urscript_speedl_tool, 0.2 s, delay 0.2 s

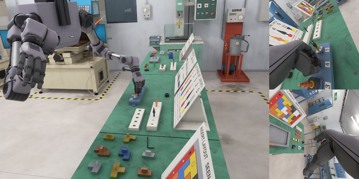R -349 222 646, -28 82 -50, 69 -19 -70, 96, tips 15 -12 123, 26 105 124, 5 106 125, -16 106 122, -40 102 103. L -15 598 1448, 0 100 1, -33 -1 94, 29, tips 15 -24 124, 22 -68 125, 5 -67 126, -12 -43 56, -28 -40 51. Base. Camera 666, -2 38 93, 100 6 0

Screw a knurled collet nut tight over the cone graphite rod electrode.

speedl(in_tool([0.000, 0.000, 0.000, 0.00, 0.00, 0.00]), a=5) # right
rq_move(0) # right
set_thumb([0.000, 0.000, 0.000]) # right
set_index([0.000, 0.000, 0.000]) # right
set_middle([0.000, 0.000, 0.000]) # right
set_ring([0.000, 0.000, 0.000]) # right
set_little([0.000, 0.000, 0.000]) # right
speedl(in_tool([0.004, 0.000, -0.002, 0.00, 0.00, -1.91]), a=5) # left
rq_move(166) # left
set_thumb([0.000, -0.005, 0.000]) # left
set_index([0.000, -0.007, 0.000]) # left
set_middle([0.000, -0.004, -0.004]) # left
set_ring([0.002, 0.008, 0.025]) # left
set_little([0.002, 0.008, 0.023]) # left
set_base([0.000, 0.000, 0.00])
